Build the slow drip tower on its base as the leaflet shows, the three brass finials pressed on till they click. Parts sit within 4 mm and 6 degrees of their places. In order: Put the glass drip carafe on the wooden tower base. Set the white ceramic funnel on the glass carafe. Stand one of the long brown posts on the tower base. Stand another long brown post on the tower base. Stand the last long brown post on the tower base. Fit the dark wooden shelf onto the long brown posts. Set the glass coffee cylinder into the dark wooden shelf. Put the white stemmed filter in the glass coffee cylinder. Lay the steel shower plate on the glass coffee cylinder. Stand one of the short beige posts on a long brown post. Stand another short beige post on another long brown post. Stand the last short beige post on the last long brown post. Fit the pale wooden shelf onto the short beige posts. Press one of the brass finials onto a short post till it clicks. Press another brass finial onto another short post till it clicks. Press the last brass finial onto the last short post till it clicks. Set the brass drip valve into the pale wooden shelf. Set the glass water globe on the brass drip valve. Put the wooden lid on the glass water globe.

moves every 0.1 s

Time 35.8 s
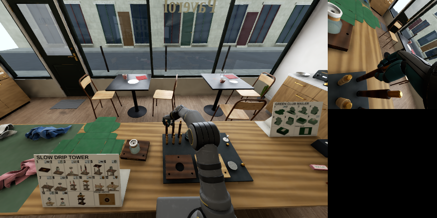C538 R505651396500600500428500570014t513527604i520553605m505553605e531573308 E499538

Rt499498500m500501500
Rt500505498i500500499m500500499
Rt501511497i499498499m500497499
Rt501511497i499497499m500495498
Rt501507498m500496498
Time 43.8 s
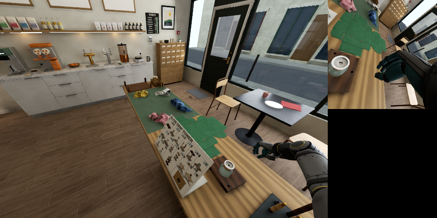C535 R626632325500600500516500599010t513528604i520550605m505550605e572574242 E565535

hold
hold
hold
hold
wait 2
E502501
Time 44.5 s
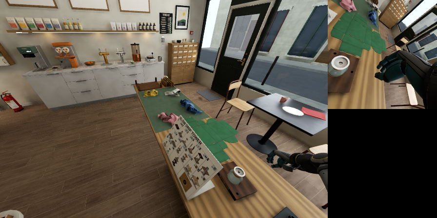C535 R632632317500600500522500598010t513528604i520550605m505550605e573574237 E569535

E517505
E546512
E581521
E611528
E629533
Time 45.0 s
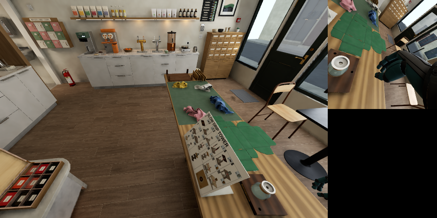C540 R654630266500600500554500584010t513528604i520550605m505550605e571572212 E589541

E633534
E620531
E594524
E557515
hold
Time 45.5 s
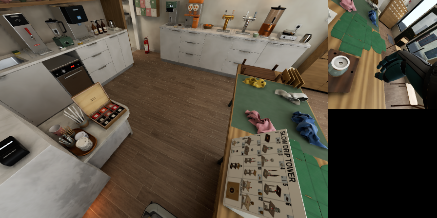C548 R652627182500600500589500546010t513528604i520550605m505550605e553569177 E619548

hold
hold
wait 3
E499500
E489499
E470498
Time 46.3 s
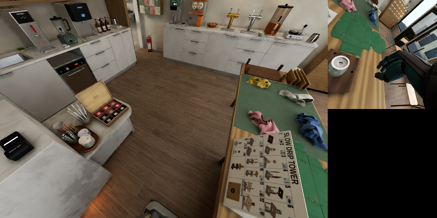C548 R652627183500600500589500546010t513528604i520550605m505550605e553569177 E619549

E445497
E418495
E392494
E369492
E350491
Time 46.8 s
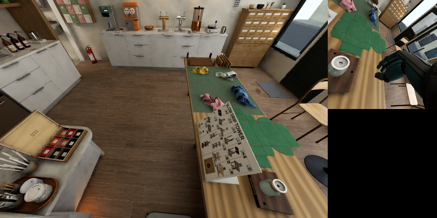C547 R655628264500600500555500583010t513528604i520550605m505550605e571570211 E590547

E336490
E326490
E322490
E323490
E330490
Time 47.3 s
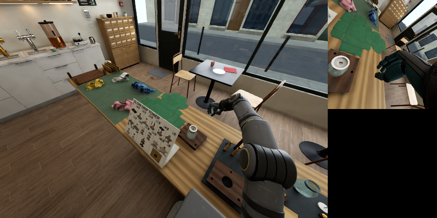C544 R563629377500600500466500594010t513528604i520550605m505550605e555571278 E536544

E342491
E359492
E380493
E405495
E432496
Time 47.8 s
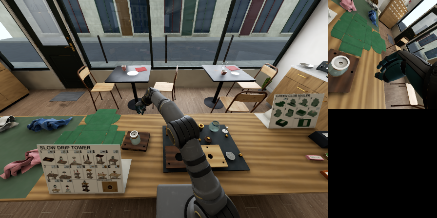C541 R453630386500600500414500551010t513528604i520550605m505550605e510572304 E497542

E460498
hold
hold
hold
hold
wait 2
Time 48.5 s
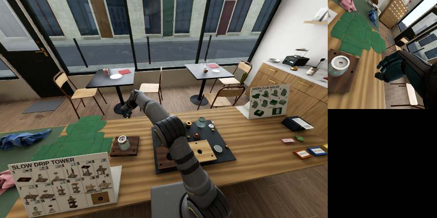C541 R438630381500600500410500543010t513528604i520550605m505550605e503572305 E491541

R508495499500501500500t500497500i500503500m500503500
R517492497500502500500t500492500i500508500m500508500
R533493494500504500500t500487500i500514500m500513500
R547499490500505500500t500487500i500513500m500513500
R559506488500506499500
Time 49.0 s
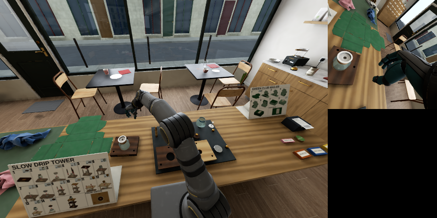C541 R449629378499600500412499547037t513515605i520564605m505564605e507566302 E491541

R566511486500508499500
R569515486499509499500
R569518486499509500500
R569520486499509500500
R569521486500509499500
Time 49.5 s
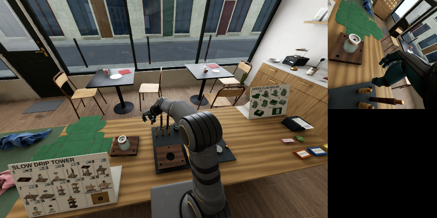C541 R477635372499600500418499557041t513513604i520566605m505567605e520556293 E491541

R568521486500510499500
R568522486500510499500
R568522487499509500500
R567523487499509500500
R566523487499509499500
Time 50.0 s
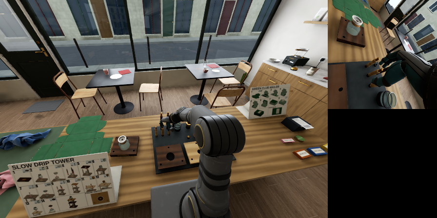C541 R504645366500600500427500568041t513512604i520566605m505567605e528552287 E491541

R563522487500508499500
R555520489500507499500
R544516491500505500500
R532512494499503500500
R522508496499502500500
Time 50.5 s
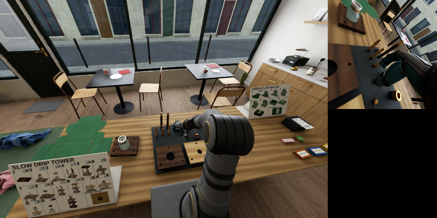C541 R524652361500600500432500574041t513512604i520566605m505567605e533552287 E491541

R512505498
R505502499
hold
hold
hold
B498501503
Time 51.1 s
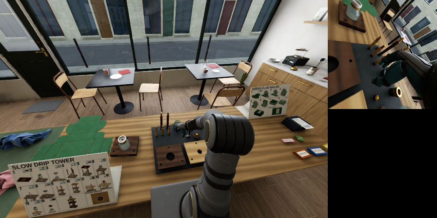C541 R526653361500600500433500574041t513512604i520566605m505567605e534552288 E491541

B490503511
B479505523
B468508535
B458510546
B450512556
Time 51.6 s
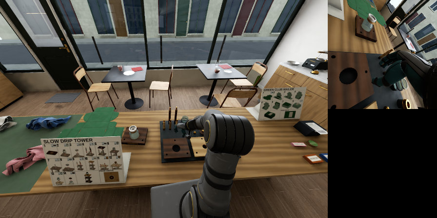C541 R526653360500600500433500574041t513512604i520566605m505567605e535552290 E491541

B443513563
R501499499 B438514568
B435514572
B434514574
B435514572
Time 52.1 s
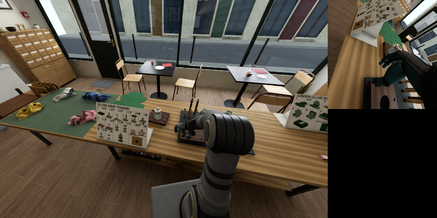C541 R526653361500600500433500574041t513512604i520566605m505567605e536552291 E491541

B438513568
B444513562
B451512555
B460510545
B469507534
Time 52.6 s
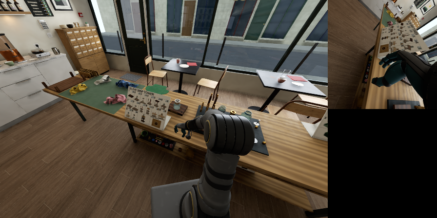C541 R526652361500600500433500574041t513512604i520566605m505567605e535552290 E491541

B480505523
B491502511
B501502505
B509505508
B515510516
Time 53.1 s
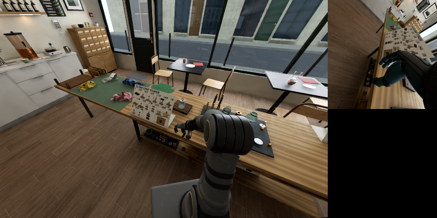C541 R526653361500600500433500574041t513512604i520566605m505567605e534552287 E491541

B521514523
B527518530
B533522537
B538526543
B543530548
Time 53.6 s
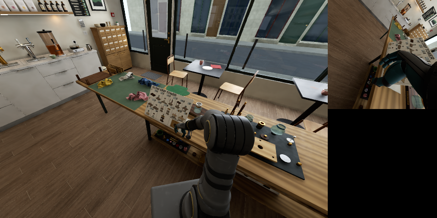C541 R526653361500600500433500574041t513512604i520566605m505567605e536552286 E491541

B547533553
B550536558
B553538561
B555540564
B557541567
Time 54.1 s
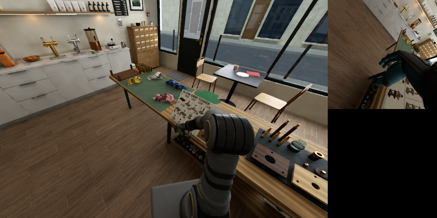C541 R526653361500600500433500574041t513512604i520566605m505567605e537552285 E491541

B559543568
B560543569
B559543569
B558542568
B557541566
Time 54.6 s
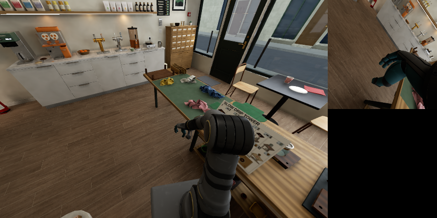C541 R526653361500600500433500574041t513512604i520566605m505567605e537552284 E491541

B555540563
B552538560
B549535556
B545532552
B541528547
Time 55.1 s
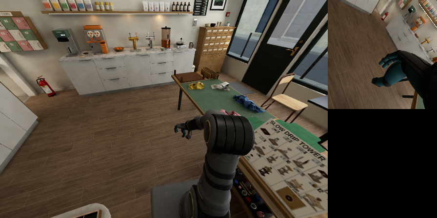C541 R526653360500600500433500574041t513512604i520566605m505567605e537552285 E491541

B536524541
B531521535
B525517528
B519513521
B512508514
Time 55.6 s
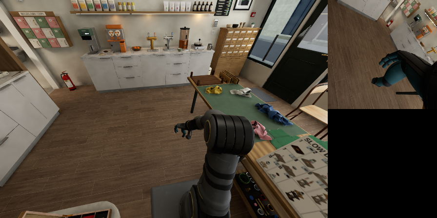C541 R526653360500600500433500574041t513512604i520566605m505567605e535552287 E491541

B506504507
B503501502
B503500500
B507500500
B511500500
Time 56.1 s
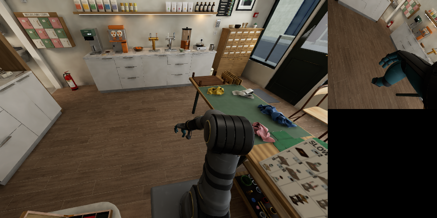C541 R526653361500600500433500574041t513512604i520566605m505567605e534552288 E491541

B514499500
B517499500
B521499500
B525500499
B528500499
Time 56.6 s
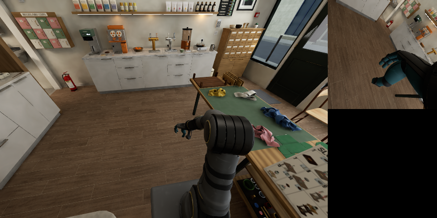C541 R526653361500600500433500574041t513512604i520566605m505567605e534552286 E491541

B531499500
B535499500
B538499500
B541499500
B544499500
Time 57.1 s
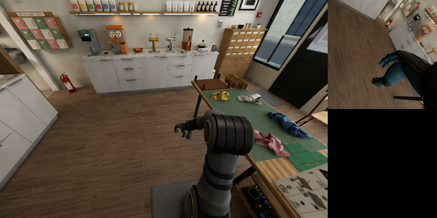C541 R526653361500600500433500574041t513512604i520566605m505567605e534552286 E491541

B547500500
B549499500
B552499500
B554499500
B557499500
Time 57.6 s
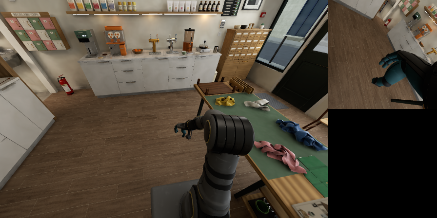C541 R526653361500600500433500574041t513512604i520566605m505567605e534552285 E491541

B560499500
B562499500
B564499500
B566498500
B567498500
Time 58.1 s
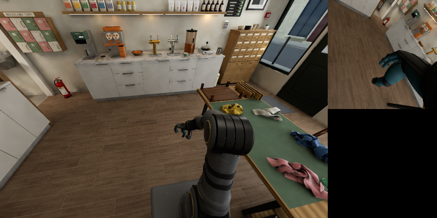C541 R526653361500600500433500574041t513512604i520566605m505567605e534552284 E491541

B569498499
B571499499
B573499500
B574499500
B575498500
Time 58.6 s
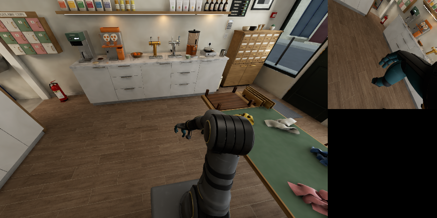C541 R526653361500600500433500574041t513512604i520566605m505567605e534552284 E491541

B575498500
B576499500
B577499500
B578498500
B578498500
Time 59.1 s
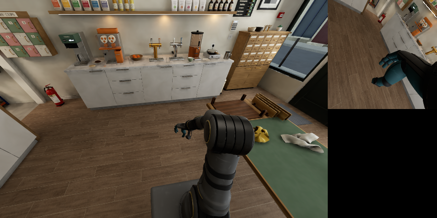C541 R526653361500600500433500574041t513512604i520566605m505567605e534552283 E491541

B578498500
B578499499
B578499499
B578498500
B577498500
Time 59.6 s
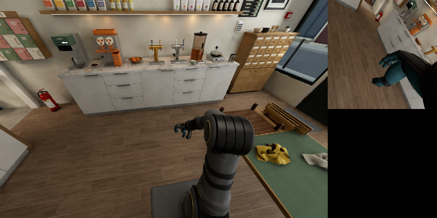C541 R526653361500600500433500574041t513512604i520566605m505567605e535552283 E491541

B576499500
B576499500
B575498500
B574498500
B572499500
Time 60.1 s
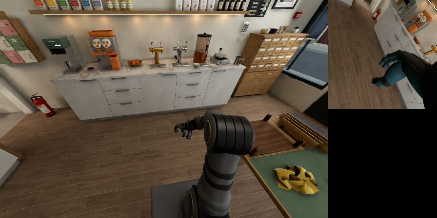C541 R526653361500600500433500574041t513512604i520566605m505567605e534552284 E491541

B571499500
B569498500
B568498500
B566499499
B564499499
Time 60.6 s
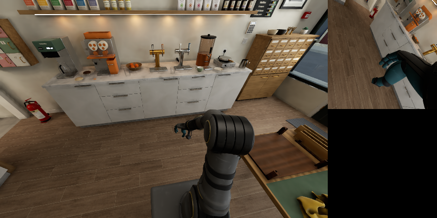C541 R526653360500600500433500574041t513512604i520566605m505567605e534552284 E491541

B562499500
B560499500
B557499500
B554499500
B552499500
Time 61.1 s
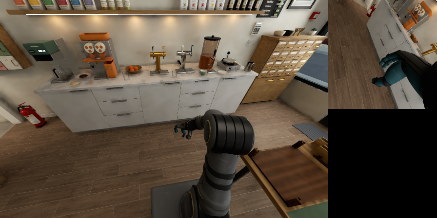C541 R526653361500600500433500574041t513512604i520566605m505567605e534552285 E491541

B550499500
B547499500
B544499500
B541499500
B538499500
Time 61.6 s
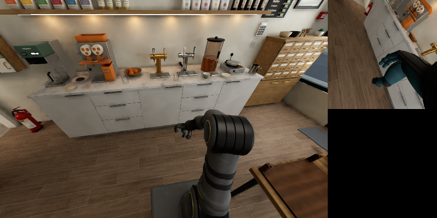C541 R526653361500600500433500574041t513512604i520566605m505567605e534552285 E491541

B534499500
B531499500
B528500500
B525500500
B522499500
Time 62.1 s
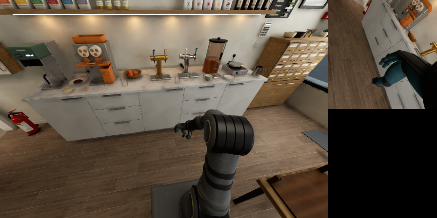C541 R526653361500600500433500574041t513512604i520566605m505567605e534552286 E491541

B518499500
B514500500
B511500500
B508500500
hold
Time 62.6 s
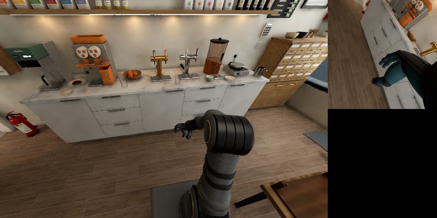C541 R526653360500600500433500574041t513512604i520566605m505567605e534552287 E491541

B503500498
B508500493
B516500486
B524499479
B533499472
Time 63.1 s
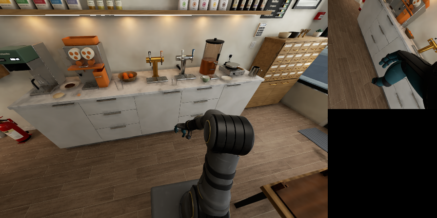C541 R526653361500600500433500574041t513512604i520566605m505567605e534552286 E491541

B541499466
B547499459
B553498454
B559497449
B564497445
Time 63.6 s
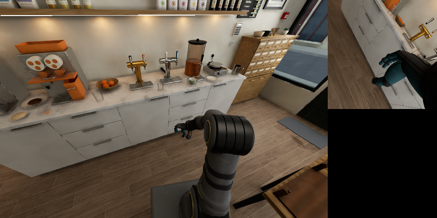C541 R526653361500600500433500574041t513512604i520566605m505567605e534552285 E491541

B568497442
B570496440
B571496439
B572496438
B572496439
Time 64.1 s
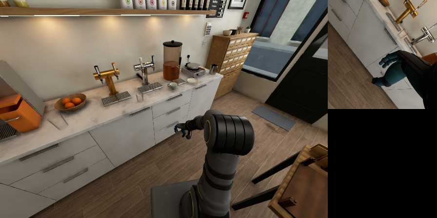C541 R526653361500600500433500574041t513512604i520566605m505567605e534552284 E491541

B570496440
B567497442
B563497446
B558497450
B553497455
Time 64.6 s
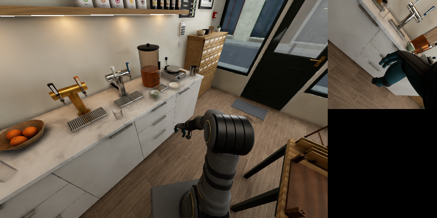C541 R526653360500600500433500574041t513512604i520566605m505567605e534552284 E491541

B547498460
B539499466
B531500472
B524500480
B516500487
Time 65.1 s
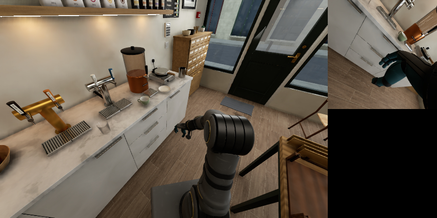C541 R526653360500600500433500574041t513512604i520566605m505567605e534552286 E491541

hold
hold
hold
hold
hold
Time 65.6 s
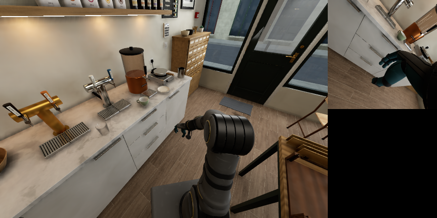C541 R526653361500600500433500574041t513512604i520566605m505567605e534552288 E491541

hold
hold
B502500499
B507500494
B514499487
B523498479
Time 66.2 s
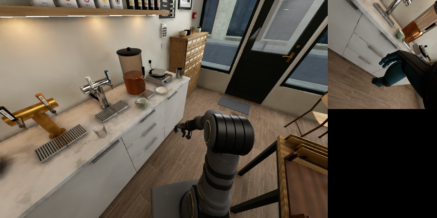C541 R526653361500600500433500574041t513512604i520566605m505567605e534552287 E491541

B531497472
B539496466
B546496459
B552495453
B557494449
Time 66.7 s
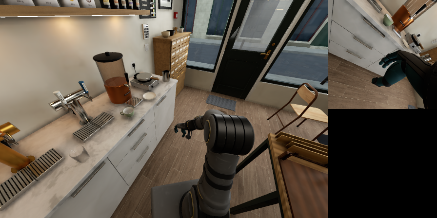C541 R526653361500600500433500574041t513512604i520566605m505567605e534552285 E491541

B562493445
B566492441
B569492438
B570492436
B571491435
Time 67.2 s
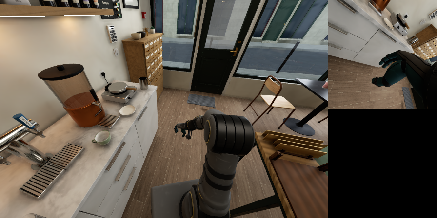C541 R526653361500600500433500574041t513512604i520566605m505567605e534552284 E491541

B571491435
B571492437
B569492439
B565492441
B561493444
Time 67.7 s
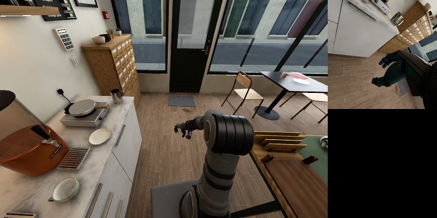C541 R526653360500600500433500574041t513512604i520566605m505567605e534552284 E491541

B557494449
B551495455
B544496460
B537496466
B530497473
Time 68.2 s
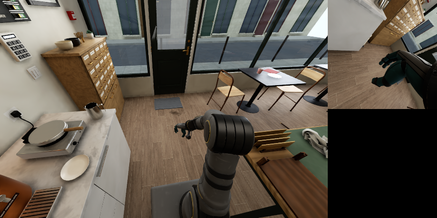C541 R526653360500600500433500574041t513512604i520566605m505567605e534552286 E491541

B523498480
B514499487
B506500495
B507500499
B515500500
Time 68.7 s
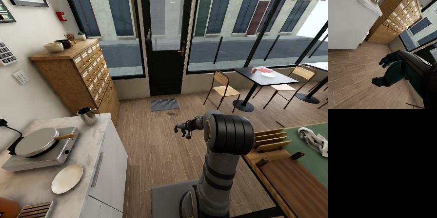C541 R526652361500600500433500574041t513512604i520566605m505567605e534552288 E491541

B527500500
B538500500
B547500500
B555500500
B561500500
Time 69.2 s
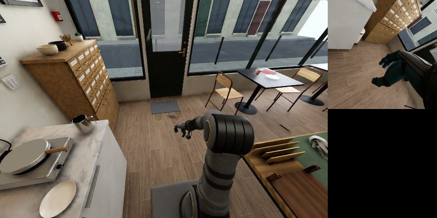C541 R526653361500600500433500574041t513512604i520566605m505567605e534552285 E491541

B565500500
B567500500
B568500500
B566500499
B562500499
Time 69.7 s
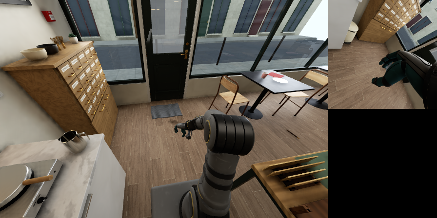C541 R526653360500600500433500574041t513512604i520566605m505567605e534552284 E491541

B556500500
B548500500
B538500500
B528500500
B517500500
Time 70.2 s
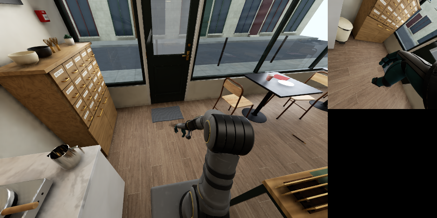C541 R526653360500600500433500574041t513512604i520566605m505567605e534552286 E491541

B507500499
B504500496
B508500492
B514500486
B520500480
